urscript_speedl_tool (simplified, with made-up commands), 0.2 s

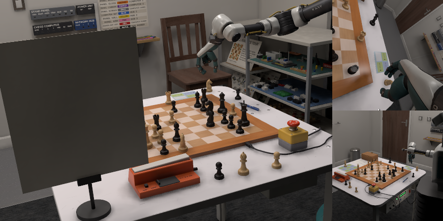R 162 462 1819, 20 98 8, -88 15 45, 39, tips 15 20 124, 24 74 125, 7 74 126, -10 40 66, -21 39 60. Base. Camera 591, -2 33 94, 100 7 0

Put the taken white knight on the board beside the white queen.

speedl(in_tool([-0.110, 0.055, 0.013, 0.01, -0.01, 0.74]), a=5)
rq_move(153)
set_thumb([0.000, 0.000, 0.000])
set_index([0.000, 0.000, 0.000])
set_middle([0.000, 0.000, 0.000])
set_ring([0.000, 0.000, 0.000])
set_little([0.000, 0.000, 0.000])
set_base([0.000, 0.000, 0.00])
